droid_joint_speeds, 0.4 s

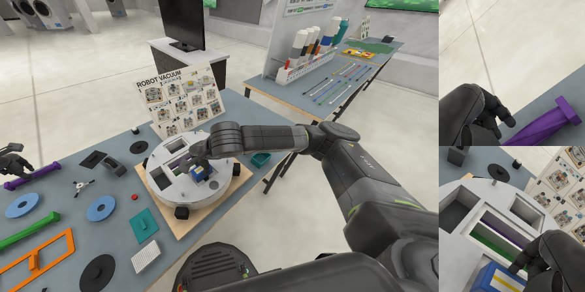R joints 75 31 -77 126 50 -84 62, 382 -11 942, -6 0 -100, 87 49 -5, 18, tips 15 24 124, 15 70 125, 6 45 62, -10 43 56, -22 42 51. L joints 55 59 -41 45 60 -52 10, 548 666 854, 0 0 -100, -87 -50 0, 23, tips 15 -21 125, 15 -74 126, 6 -43 75, -10 -40 66, -21 -39 59. Torso joints 288. Base. Head -11 46. Camera 93 -13 1377, 65 -14 -75, -20 -98 1

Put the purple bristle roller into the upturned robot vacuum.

[-0.01, 0.01, -0.01, 0.00, -0.04, 0.01, -0.02, 0.97, 0.000, 0.000, 0.000, 0.000, 0.000, 0.000, 0.000, 0.000, 0.000, 0.000, 0.000, 0.000, 0.000, 0.000, 0.000, -0.02, -0.03, 0.00, -0.05, 0.00, 0.05, -0.02, 0.90, 0.000, -0.014, 0.000, 0.000, 0.014, 0.000, 0.000, 0.000, 0.000, 0.000, 0.000, 0.000, 0.000, 0.000, 0.000, 0.000, 0.000, 0.000, 0.000, 0.00, 0.00]
